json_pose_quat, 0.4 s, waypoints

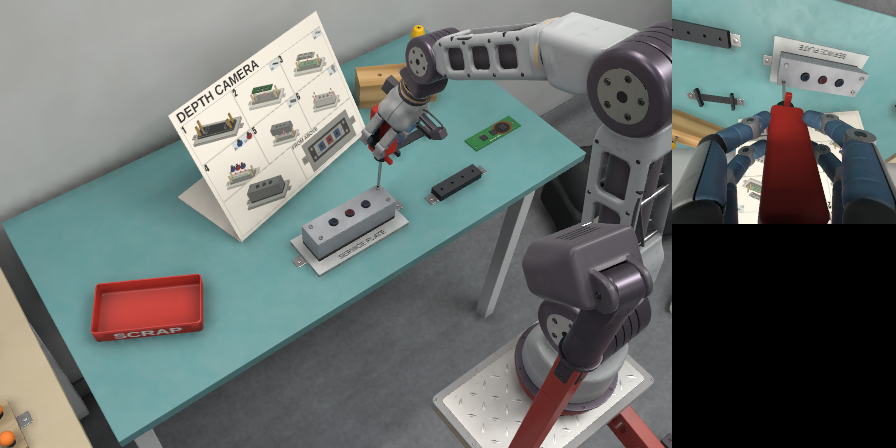R 798 25 218, 34 8 -94, -20 98 1, 33, tips 19 -20 145, 18 29 146, -18 25 146, -18 -25 146. Camera 92 653 1150, 50 -36 -79, -59 -81 0
{"arm": {"position": [0.798, 0.025, 0.218], "rotation": [0.174, -0.098, 0.980, 0.025], "gripper": 0.033, "thumb": [0.019, -0.020, 0.145], "index": [0.018, 0.029, 0.146], "middle": [-0.018, 0.025, 0.146], "ring": [-0.018, -0.025, 0.146]}}

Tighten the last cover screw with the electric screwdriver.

{"arm": {"position": [0.797, 0.025, 0.211], "rotation": [0.171, -0.098, 0.980, 0.024], "gripper": 0.018, "thumb": [0.018, 0.008, 0.131], "index": [0.018, -0.015, 0.125], "middle": [-0.018, -0.018, 0.123], "ring": [-0.016, 0.017, 0.123]}}
